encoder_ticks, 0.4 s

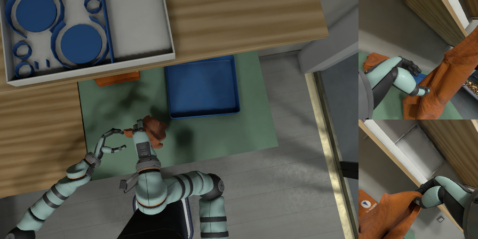R joints 68 23 -18 111 52 -126 81, 555 -101 541, 57 0 -82, 82 0 57, 0, tips 12 38 103, 19 43 105, 7 45 105. L joints 51 45 -59 95 31 -6 122, 544 12 306, 2 -98 -19, -100 -2 0, 41, tips 13 -12 105, 17 -66 105, 4 -66 106. Torso joints 360. Base. Camera 479 -200 1244, 11 -2 -99, -17 -98 0
2817,2307,1843,3306,2639,620,2971,0,12,38,103,19,43,105,7,45,105,2628,2564,1375,3127,2398,1975,3430,41,13,-12,105,17,-66,105,4,-66,106,360,0,0,2048

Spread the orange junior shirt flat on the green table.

2817,2307,1843,3306,2639,619,2971,0,17,67,84,15,22,92,4,33,99,2621,2495,1395,3105,2387,1944,3418,41,13,-13,105,17,-67,105,3,-67,106,360,0,0,2048
